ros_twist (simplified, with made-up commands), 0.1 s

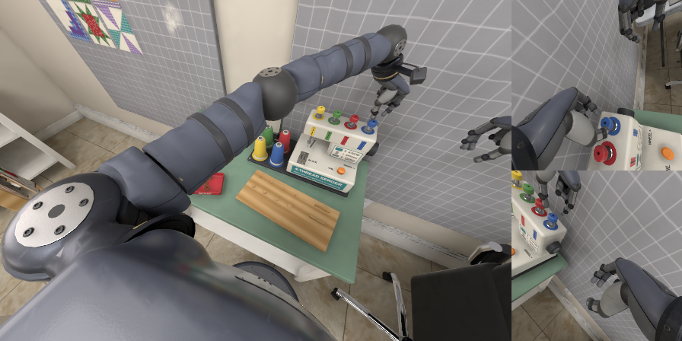R 678 -302 286, 0 0 -100, 91 41 0, 29, tips 15 25 124, 24 68 125, 7 68 125, -10 40 66, -21 39 59. L 732 -60 280, 0 0 -100, -72 69 0, 16, tips 19 -24 124, 16 -66 125, 7 -44 63, -10 -41 57, -22 -40 51. Base. Head 32 54. Camera 112 37 627, 50 30 -81, 52 -85 0

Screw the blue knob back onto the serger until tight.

right_twist: {linear: {x: 0.000, y: 0.000, z: 0.000}, angular: {x: 0.00, y: 0.00, z: 0.00}}
right_gripper: {position: 0.029}
right_thumb: {thumb_x: 0.000, thumb_y: 0.000, thumb_z: 0.000}
right_index: {index_x: 0.000, index_y: 0.000, index_z: 0.000}
right_middle: {middle_x: 0.000, middle_y: 0.000, middle_z: 0.000}
right_ring: {ring_x: 0.000, ring_y: 0.000, ring_z: 0.000}
right_little: {little_x: 0.000, little_y: 0.000, little_z: 0.000}
left_twist: {linear: {x: -0.085, y: 0.024, z: 0.097}, angular: {x: 0.00, y: -0.02, z: 0.40}}
left_gripper: {position: 0.036}
left_thumb: {thumb_x: -0.010, thumb_y: 0.081, thumb_z: 0.000}
left_index: {index_x: -0.002, index_y: -0.084, index_z: 0.001}
left_middle: {middle_x: 0.000, middle_y: 0.010, middle_z: 0.020}
left_ring: {ring_x: 0.000, ring_y: 0.000, ring_z: 0.011}
left_little: {little_x: 0.000, little_y: 0.010, little_z: 0.030}
cmd_vel: {linear: {x: 0.000, y: 0.000}, angular: {z: 0.00}}
head: {pan: 0.00, tilt: 0.00}
